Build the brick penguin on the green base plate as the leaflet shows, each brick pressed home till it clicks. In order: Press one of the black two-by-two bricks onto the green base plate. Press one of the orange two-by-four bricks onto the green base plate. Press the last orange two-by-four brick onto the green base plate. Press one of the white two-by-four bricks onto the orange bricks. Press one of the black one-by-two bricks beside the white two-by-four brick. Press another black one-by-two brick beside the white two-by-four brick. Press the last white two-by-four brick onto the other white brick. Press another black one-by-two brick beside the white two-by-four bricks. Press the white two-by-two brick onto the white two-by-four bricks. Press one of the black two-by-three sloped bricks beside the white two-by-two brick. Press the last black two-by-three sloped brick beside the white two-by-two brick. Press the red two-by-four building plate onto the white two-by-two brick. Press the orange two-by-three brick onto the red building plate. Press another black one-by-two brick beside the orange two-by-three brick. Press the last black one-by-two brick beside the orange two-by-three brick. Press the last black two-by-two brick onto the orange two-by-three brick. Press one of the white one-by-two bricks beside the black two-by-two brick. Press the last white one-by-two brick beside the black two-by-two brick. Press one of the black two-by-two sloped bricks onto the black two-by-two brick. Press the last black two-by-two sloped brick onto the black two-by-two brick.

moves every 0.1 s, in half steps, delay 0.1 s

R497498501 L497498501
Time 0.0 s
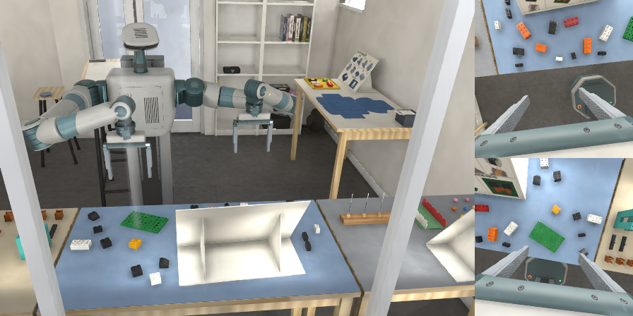C527 R406685561500600500401500484128e327647569 L519683621500600500401500484128e557652687

R497494503 L497494501
R498486504e503488499 L497484501e500490496
R498470504e503474499 L497470503e499474497
R499456502e503458499 L498454504e499458497
R497442501e503448499 L498442504e499454493
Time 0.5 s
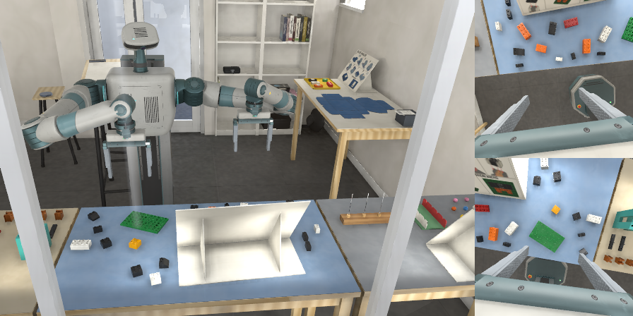C527 R406683561500600500401500484128e327644569 L519681621500600500401500484128e557650687

R497442501e504448500 L499440502e500454491
R497446501e504454500 L497446501e500460491
R497456501e503460499 L497456501e499464493
R497460501e502462501 L497460503e499464497
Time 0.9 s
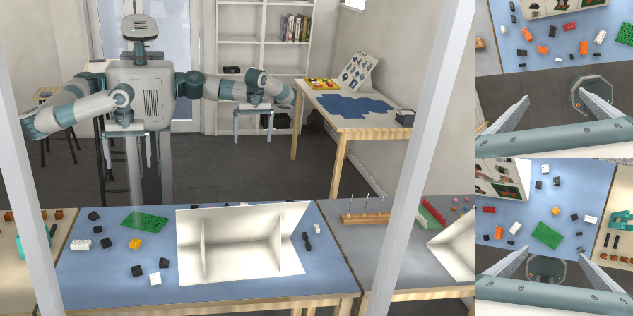C527 R406673561500600500401500484128e327635569 L519671621500600500401500484128e557641686

R497452503e502454501 L497452503e500456496
R497454503e502456501 L497452503e499456497
R497448503e503452499 L497448501e500454496
R497452501e503456499 L497452501e500458496
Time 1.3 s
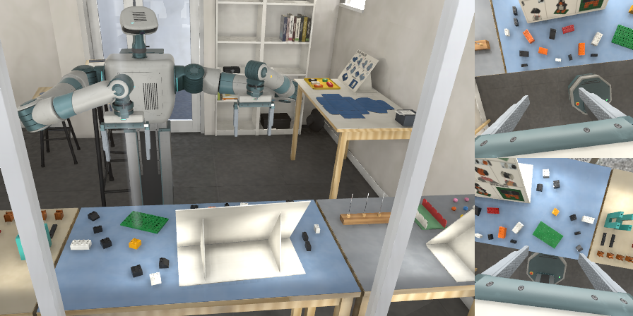C527 R406665561500600500401500484128e327628569 L519663621500600500401500484128e557634686

R499454502e503458499 L497454501e500460496
R499460502e503462499 L498460504e499464497
R498460504e502462501 L498460504e499464497
R497454503e502456501 L498452504e499456497
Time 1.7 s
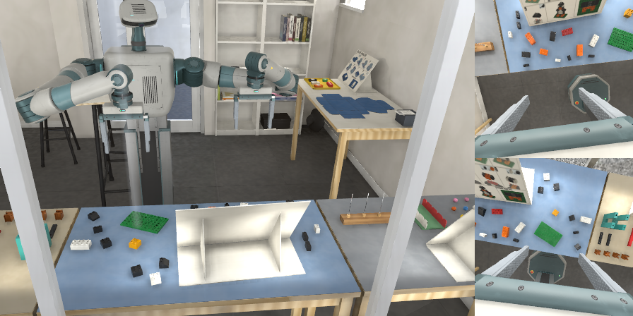C527 R406657561500600500401500484128e327620569 L519655621500600500401500484128e557626686

R497450503e502452501 L497448501e500452496
R497454501e502454501 L497452501e499454497
R497466501e500464500 L497466501e499458502
Le499476502
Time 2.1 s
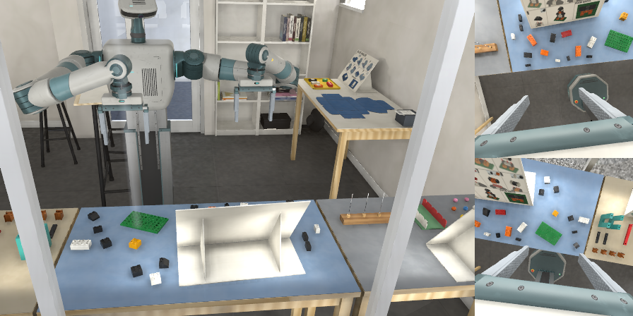C527 R406649561500600500401500484128e327612569 L519647621500600500401500484128e557618686

hold
hold
hold
hold
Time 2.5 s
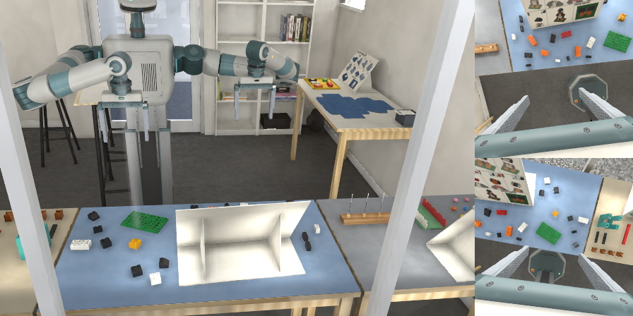C527 R406648561500600500401500484128e327609569 L519646621500600500401500484128e557614687

L497496503
hold
B506505500
B515514500
B525524500
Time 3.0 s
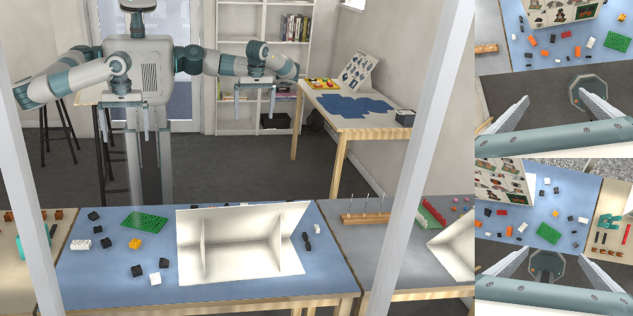C527 R407647561500600500401500484128e327609568 L519645621500600500401500484128e558614687

B534532500
B541539500
B545542500
B545542500
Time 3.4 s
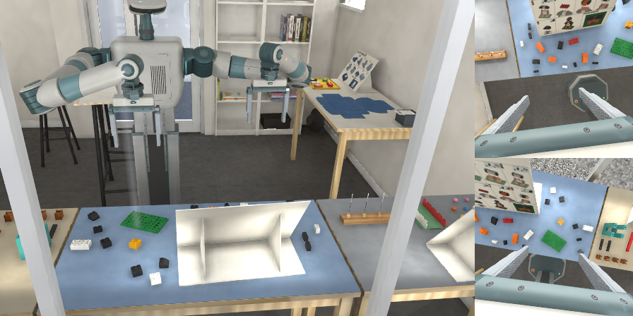C527 R421648549500600500401500484128e342609557 L534645609500600500401500484128e573615675

B542539501
B537535501
B530528500
R493496506 B520519500
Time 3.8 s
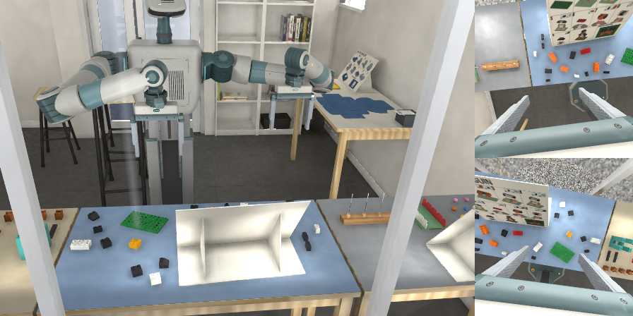C527 R442648534500600500401500484128e361609542 L555646594500600501401500484128e592614661

R493496506 B510509500
hold
hold
hold
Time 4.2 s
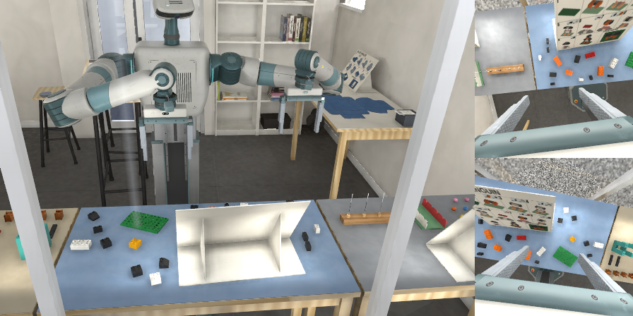C527 R447647530500600500401500484128e367609537 L560646589500600501401500484128e598614656

hold
hold
hold
hold
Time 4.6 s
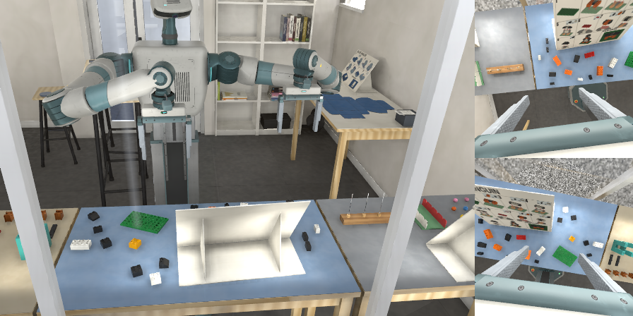C527 R447647530500600500401500484128e368609537 L560645590500600500401500484128e598614656

hold
hold
hold
hold
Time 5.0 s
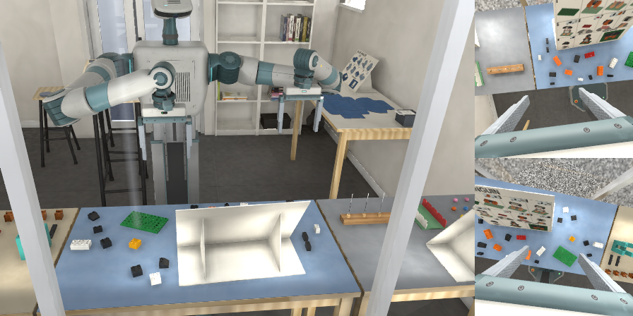C527 R447647530500600500401500484128e367609537 L560645590500600500401500484128e598614656

R493518492500516500460e489498500 L518510495500484500460e501490512
R484542482500530500460e475492502 L538524489498468499460e502482525
R474570466500542500460e459486503 L564540481498456499473e502482534
R468590455500544500460e456482504 L581552475498454499500
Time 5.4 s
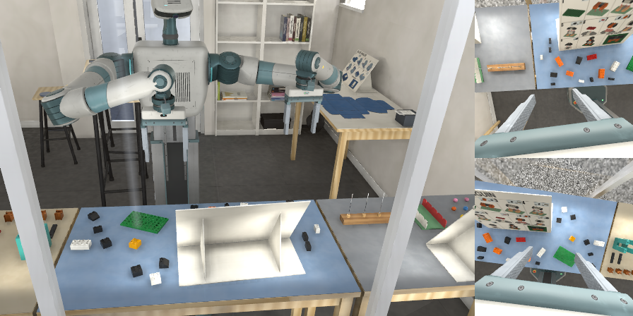C527 R446650529500600500400500492093e366608537 L563647588500600500403500476088e598613658

R465604447498546499465e458508505 L597562469500454500500
R462610443498546499500e464536506 L605566466501452498500
R462614443499546497500 L607568463499452497500
R461616441501544498500 L607568463499452497500
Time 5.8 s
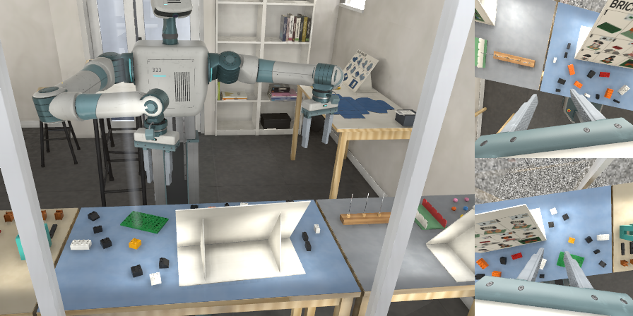C527 R441668520499600500402499520052e358609538 L579658583499600501414500449084e598611663

R460616442500544500500 L606568460499454497500
R462616443498544499500 L604566459499454497500
R462614443498544499500 L604568455497454497500
R464614444498544499500 L599568451497454497500
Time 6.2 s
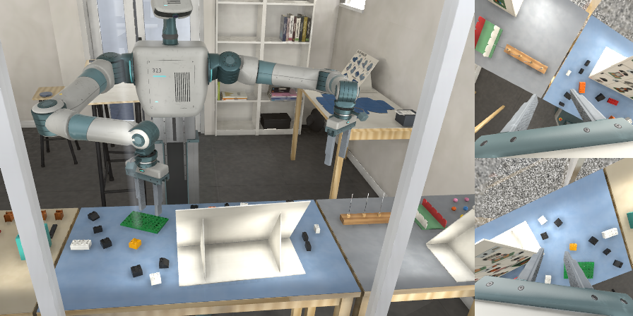C527 R434689509500600501411499546052e355620540 L598670576499600501432500427084e598616660

R463614446497546501500 L576568440499452497500
R464614449497546501500 L541568433499452497500
R469608453498544499500 L482568443499454497500
R473596462498544499500 L429568463499454497500e487538470
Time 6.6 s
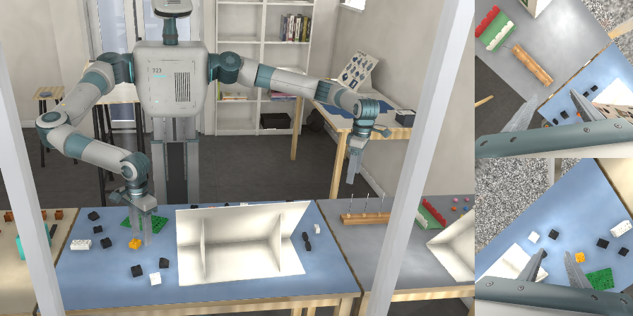C527 R428710499499600501427499569052e355631542 L613683566499600501456500410084e596625649

R481576474498544499500 L394566483499454497500
R488554483496542500500 L382566495498452499500
R494530493498530499500 L380566498498454499500
R497512497 L381568501497454501500
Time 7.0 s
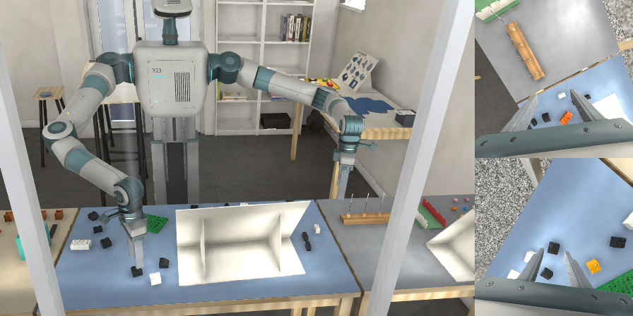C527 R424725493500600501448499586052e358639544 L598695561500600501483501401084e594631646

R498502499498504499500 L382568504499454502500
L381568505499452502500
L382568508499452502500
L386570510500454500500
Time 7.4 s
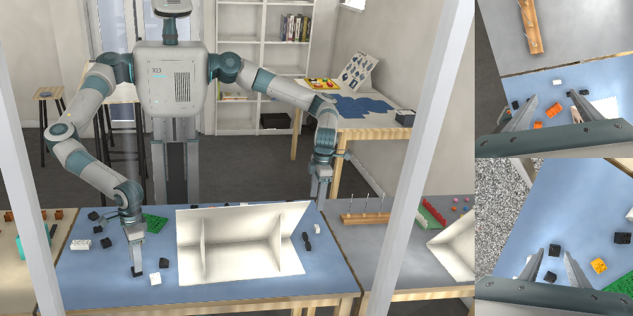C527 R424727492500600500454500589052e358640544 L578708561500600500512500401084e592639645

L399568509500454500500
L415564508499454502500
L438556505499452502500
L460546506499456502500
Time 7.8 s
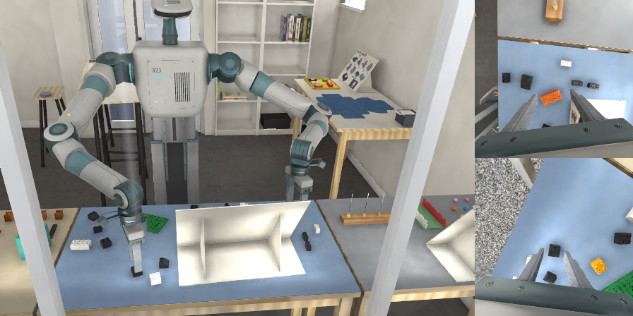C527 R424727492500600500454500589052e358640544 L560720562501600500540500408084e587650643

L479528504500470500500
hold
L496500500500496500500
hold
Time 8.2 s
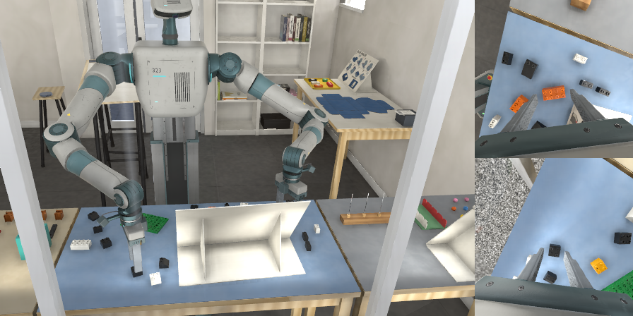C527 R424727492500600500454500589052e358640544 L555727563500600500557500418084e584655643

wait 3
R497496503 L499496502
L497494503
R497496503
hold
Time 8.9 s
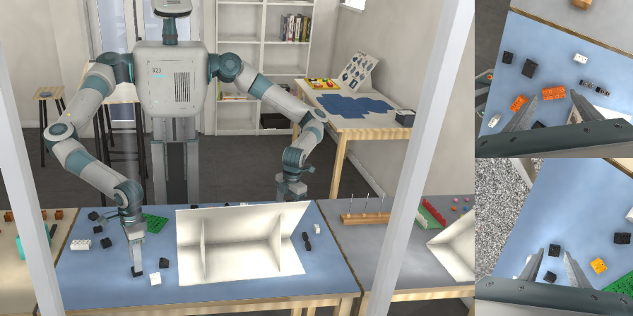C527 R424727493500600500454500589052e358640544 L555727563500600500558500418084e584655643

hold
R497514503 L499498502
R496530505
R498540505
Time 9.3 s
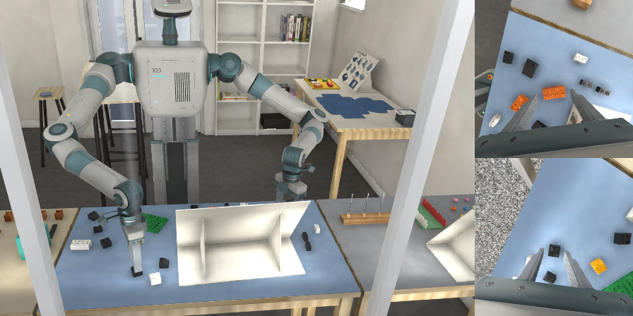C527 R424728493500600500454500589052e358640544 L554726563500600500558500418084e584655643

R499536502
R499526502500498500500
R497516503
hold
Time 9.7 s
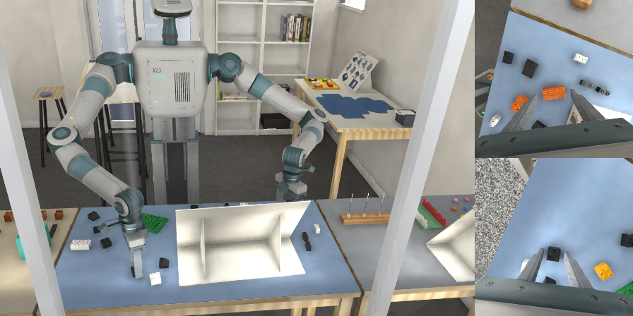C527 R424734493500600500454500589052e360644545 L554727563500600500558500418084e584655643

R497500501
hold
R499498502500502500460
R499498502500500500460
R499498502500500500460
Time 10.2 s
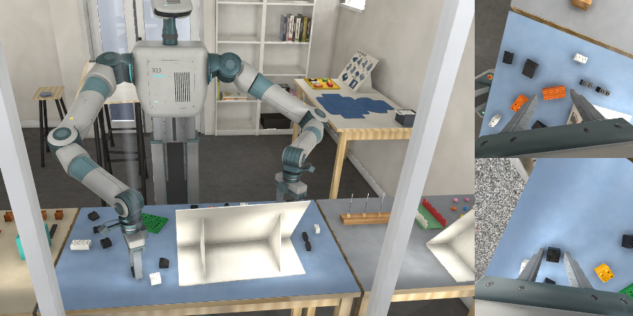C527 R424735493500600500453500588048e360644545 L554727563500600500558500418084e584655643

R499498502500500500490
R499484502500502500490
R497462501500504500490
R494444519500510500500
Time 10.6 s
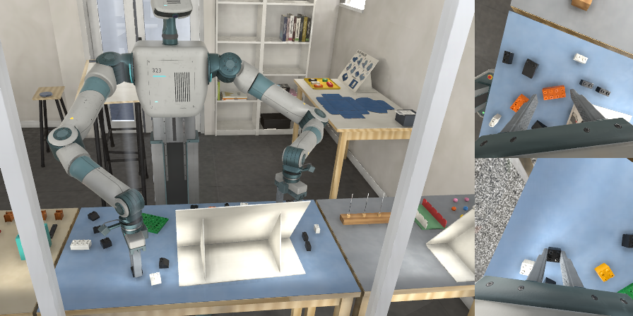C527 R424734493500600500454499589031e360644545 L554727563500600500558500418084e584655643

R489438552501520498500
R485448587501528498500
R479468614501534498500
R476486630502534501500
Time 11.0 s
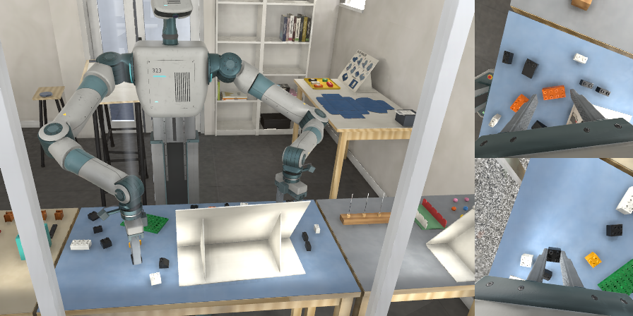C527 R423725500500600500463500593031e352640545 L554727563500600500558500418084e584655643

R477500639504534502500
R478504640504534502500
R477504639503536499500
R477504637503536499500
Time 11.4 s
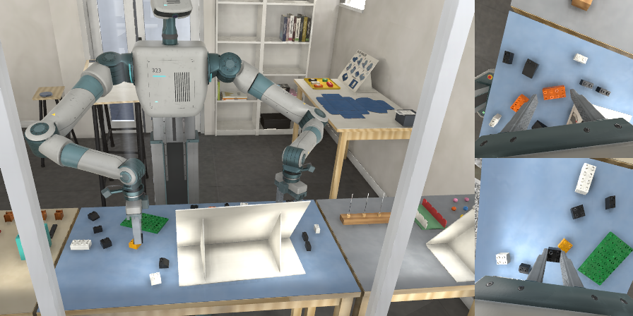C527 R419723523500600499483500599031e339643550 L554727563500600500558500418084e584655643

R476506634503536499500
R479512624502534501500
R483518611502534501500
R486522584502534501500
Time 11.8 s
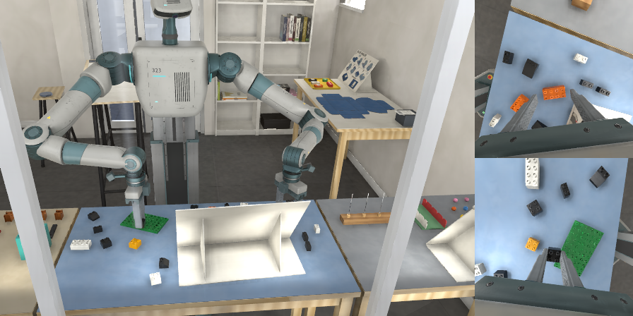C527 R416724546500600500505500600031e331649555 L554726563500600500558500418084e584655643

R491526559502536501500
R494522532502528501500
R497514516500516500500
hold
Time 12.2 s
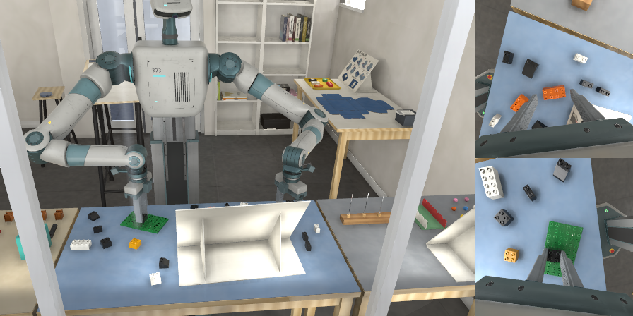C527 R414729558500600501526499597031e330655560 L554727563500600500558500418084e584655643

hold
hold
R497504501500502500500
R497510501
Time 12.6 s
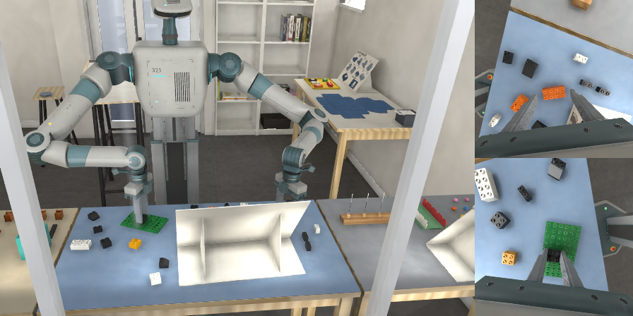C527 R414730558500600500528500596031e330656560 L554727563500600500558500418084e584655643

R497512501500504500500
R499510502
R499508502
R499506502
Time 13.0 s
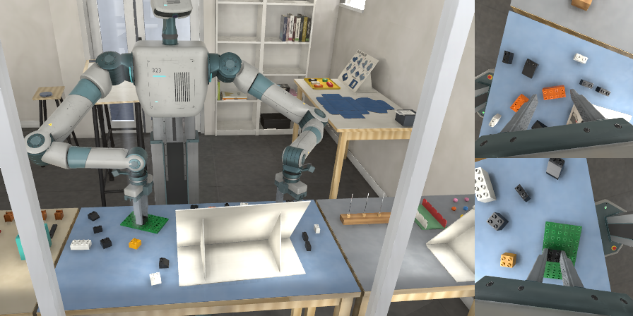C527 R414732558500600500530500596031e330657561 L554727563500600500558500418084e584655643

R497504501
R496500500
hold
R498500499
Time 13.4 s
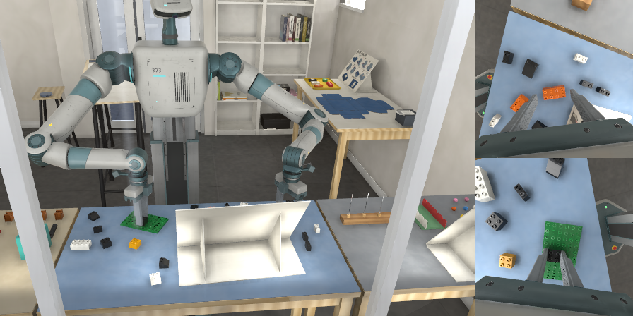C527 R414732558500600500530500595031e330657561 L554727563500600500558500418084e584655643

R502500501
R504500502
R502500505
R498502505
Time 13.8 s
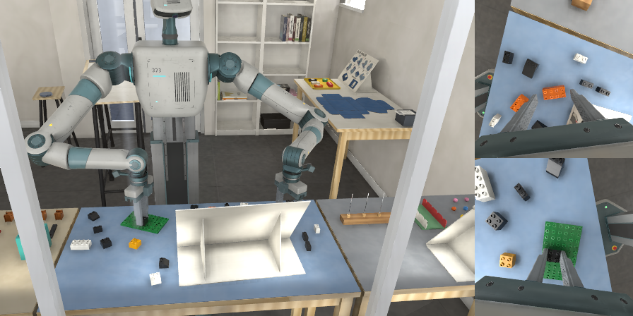C527 R414732558500600500530500595031e330657561 L554727563500600500558500418084e584655643

R496508505
R495516502
R496520500
R496522500
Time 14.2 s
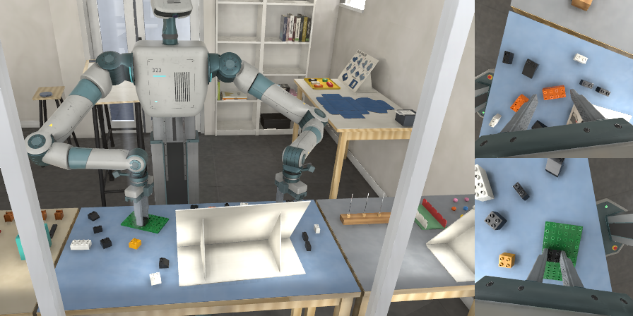C527 R415733558500600500530500596031e330658561 L554726563500600500558500418084e584655643

R496520500
R496518500
R496510500
R495502502500500500500
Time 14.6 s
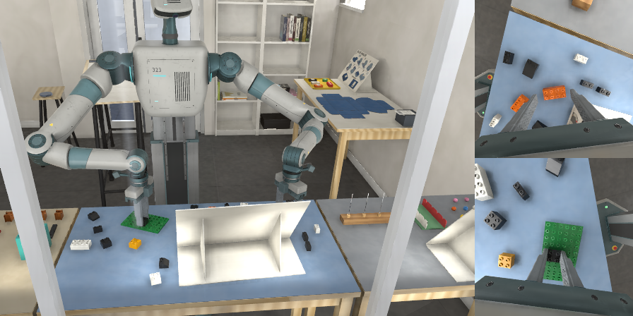C527 R415733558500600500529500596031e330658561 L554727563500600500558500418084e584655642

hold
R495500502
hold
hold
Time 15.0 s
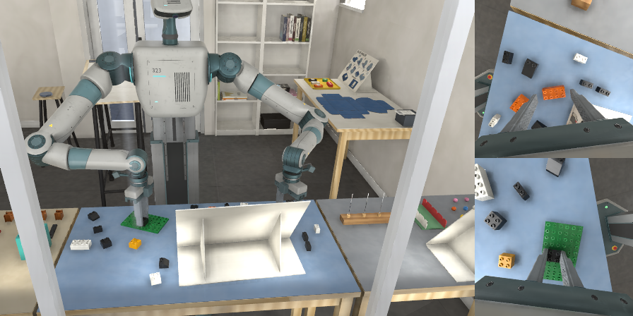C527 R414733558500600500529500596030e330658561 L554727563500600500558500418084e584655642

hold
R497500501500500500518
hold
hold
hold
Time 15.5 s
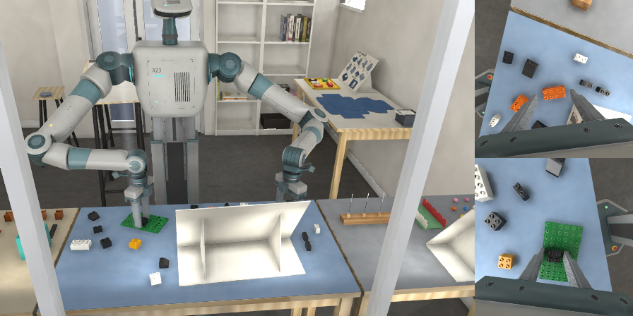C527 R414733558500600500529500596048e330658561 L554727563500600500558500418084e584655643

R499496502
R499476502
R505454502500498500500
R534442511500492500500
R571446523501488498535e570488462
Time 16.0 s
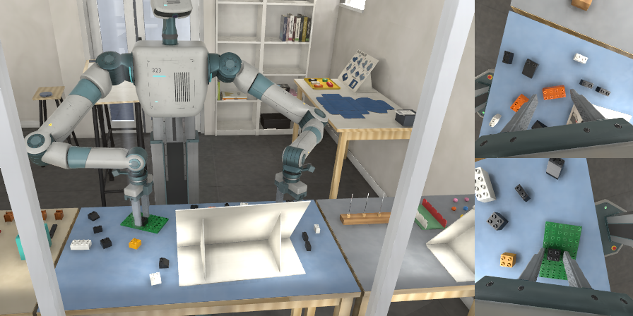C527 R414730558500600500529500596048e330656561 L554726563500600500558500418084e584655643

R603464534500484500500
R619478538500484500500
R626490542500484500500
R627494540500484500500
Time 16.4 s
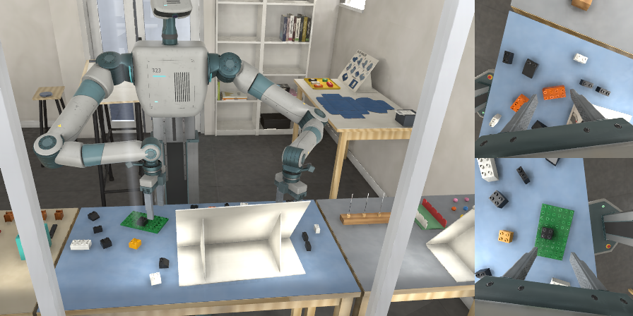C527 R430723563500600500521500598083e345656554 L554727563500600500558500418084e584655643

R627496540500484500500
R626496542498484499500
R626496542499484497500
R624498541499484497500
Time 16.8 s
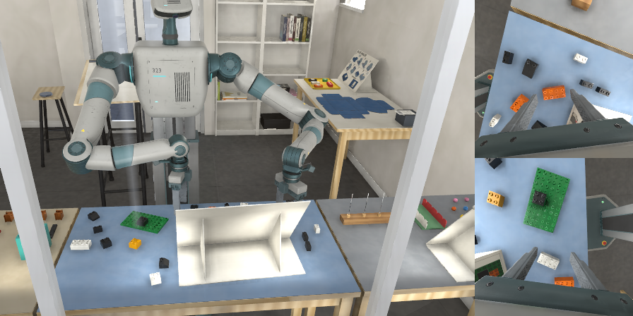C527 R453722570499600501511500599083e370659551 L554727563500600500558500418084e584655642

R613504536501484498500
R598510531501484498500
R573520524499484497500
R549524518499484497500
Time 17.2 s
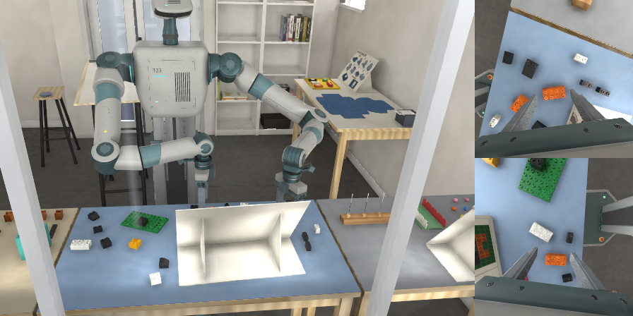C527 R474723576500600501501499600083e392660554 L555727563500600500558500418084e584655642

R524520511
hold
hold
hold
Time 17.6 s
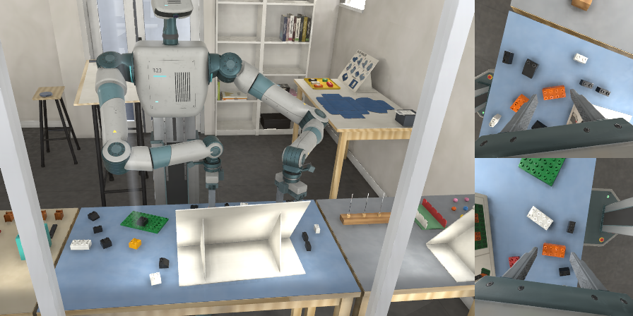C527 R480727578500600501494499600083e398661556 L554727563500600500558500418084e584655642

R497514501
R497528501498498499500
R497538501
R498534499
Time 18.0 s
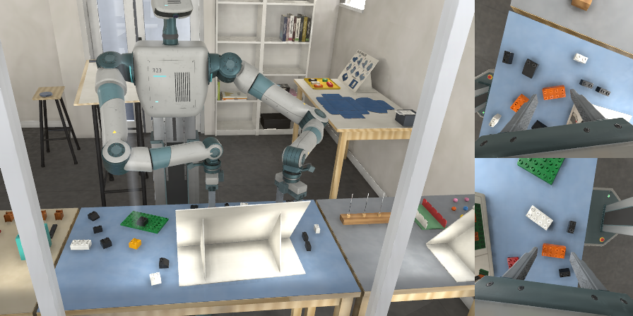C527 R480729578500600500494500600083e398662556 L554727563500600500558500418084e584655642

R497524501500500500500
R497516501
hold
hold
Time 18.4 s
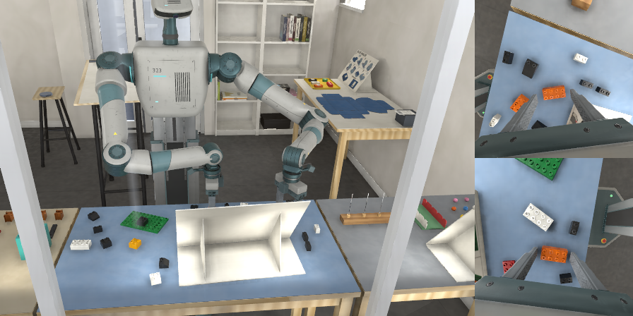C527 R480734578500600500493500600083e398664558 L554727563500600500558500418084e584655642

hold
R497498501500500500460
R497498501500500500460
R497498501500500500460
